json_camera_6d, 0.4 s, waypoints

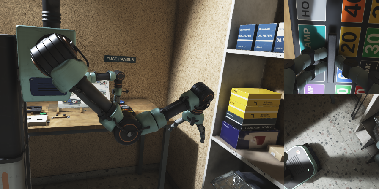R 200 176 957, -12 76 63, 96 26 -14, 126, tips 0 -75 146, 12 74 147, -12 74 147. L -186 91 1571, -8 97 24, 30 25 -92, 9, tips 0 13 145, 12 -13 146, -12 -13 146. Base. Camera 561, 7 -97 -24
{"right": {"position": [0.200, 0.176, 0.957], "rotation": [0.269, -0.590, 0.762, 0.956, 0.259, -0.137], "gripper": 0.126, "thumb": [0.000, -0.075, 0.146], "index": [0.012, 0.074, 0.147], "middle": [-0.012, 0.074, 0.147]}, "left": {"position": [-0.186, 0.091, 1.571], "rotation": [0.949, 0.002, 0.314, 0.303, 0.251, -0.919], "gripper": 0.009, "thumb": [0.000, 0.013, 0.145], "index": [0.012, -0.013, 0.146], "middle": [-0.012, -0.013, 0.146]}, "base": [0.000, 0.000, 0.000]}

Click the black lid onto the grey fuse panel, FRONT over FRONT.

{"right": {"position": [0.200, 0.177, 0.957], "rotation": [0.268, -0.590, 0.762, 0.956, 0.259, -0.137], "gripper": 0.126, "thumb": [0.000, -0.075, 0.146], "index": [0.012, 0.074, 0.147], "middle": [-0.012, 0.074, 0.147]}, "left": {"position": [-0.182, 0.065, 1.566], "rotation": [0.950, -0.001, 0.312, 0.301, 0.260, -0.917], "gripper": 0.035, "thumb": [0.000, 0.029, 0.145], "index": [0.012, -0.028, 0.146], "middle": [-0.012, -0.028, 0.146]}, "base": [0.000, 0.000, 0.000]}
